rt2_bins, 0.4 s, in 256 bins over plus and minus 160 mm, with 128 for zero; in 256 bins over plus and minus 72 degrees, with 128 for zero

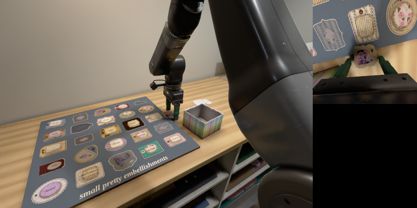R 573 -130 21, 0 0 -100, 98 -18 0, 76. Base. Camera 84 215 403, 77 -41 -49, -48 -88 -1

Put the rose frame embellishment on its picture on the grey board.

0 129 127 121 128 128 125 78 128 128 128
